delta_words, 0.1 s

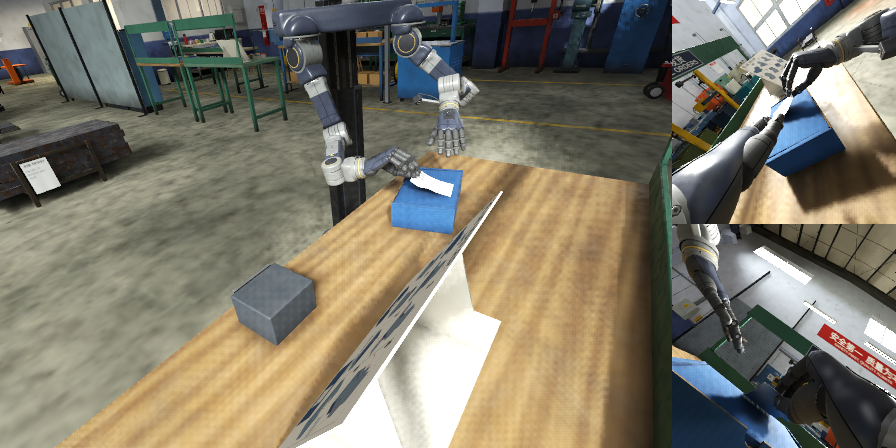R 188 401 885, 82 45 -35, 45 -89 -8, 0, tips 16 41 124, 21 53 125, 4 52 126, -12 48 121, -28 49 109. L 308 421 1050, -4 98 -20, 21 20 96, 29, tips 55 -104 74, 26 -143 96, 4 -153 102, -18 -145 97, -39 -121 88. Base. Camera 521, -4 53 85, 100 8 0

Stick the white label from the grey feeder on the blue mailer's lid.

R left 4 down 13 away 1 tipaway 0t501510496i499495498m501496498r500500500l500500500 L left 16 down 3 near 11 cw 4t501500500i500500500m500500500r500500500l499498497 B500500500
